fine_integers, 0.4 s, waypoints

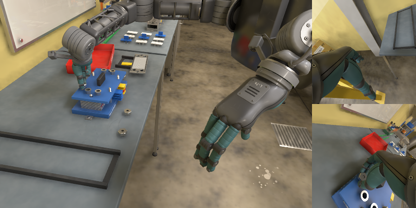R 596 -358 88, -1 0 -100, -30 -95 0, 25, tips 15 26 125, 24 66 125, 6 67 126, -10 40 66. L 497 235 230, 0 0 -100, -100 0 0, 96, tips 15 12 123, 21 -106 124, 4 -106 125, -12 -107 122. Base. Camera 792 433 533, -46 -69 -56, -85 53 5
59623,-35787,8801,31037,-4720,-80,2527,1515,2612,12472,2373,6611,12531,647,6668,12558,-994,4007,6601,49668,23464,22970,-22210,22204,-5,9600,1512,1201,12309,2107,-10567,12423,401,-10620,12530,-1250,-10690,12154,0,0,0

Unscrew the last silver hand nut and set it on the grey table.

59564,-35725,8778,31055,-4653,-118,722,1732,4631,11775,2280,5764,12236,553,5769,12168,-994,4007,6301,49620,23482,22906,-22219,22217,0,9600,1512,1200,12309,2107,-10567,12423,401,-10620,12530,-1250,-10690,12154,-1,2,1
